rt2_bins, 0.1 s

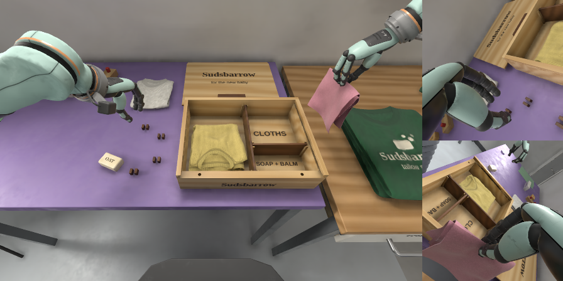R 547 -325 222, 0 0 -100, 1 100 0, 0, tips 12 31 105, 17 42 105, 6 44 106. L 481 186 181, 0 0 -100, -94 35 0, 25, tips 13 -20 105, 18 -58 105, 3 -58 105. Base. Head 0 45. Camera 152 0 516, 59 0 -81, 0 -100 0

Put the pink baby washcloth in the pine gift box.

0 129 128 121 128 128 129 255 128 128 128 128 128 128 128 128 128 128 128 128 128 128 128 174 128 128 128 128 128 128 128 128 128 128 128 128 128 128
